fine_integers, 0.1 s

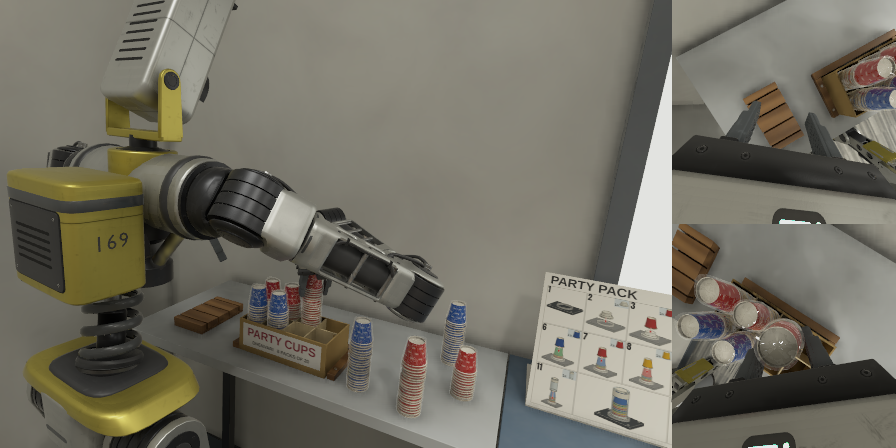R 432 -84 166, 24 31 -92, 78 -63 -1, 48. L 417 227 198, 34 -23 -91, -57 -82 0, 63. Base. Camera -374 -617 555, 84 50 -22, 52 -85 7
43219,-8407,16589,-26284,-12473,-5387,4839,41660,22736,19816,28193,-8835,6047,6299,0,0,0

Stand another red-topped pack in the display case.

43216,-8407,13388,-26277,-12479,-5414,4458,41683,22705,19830,28193,-8834,6046,6299,-19,0,0
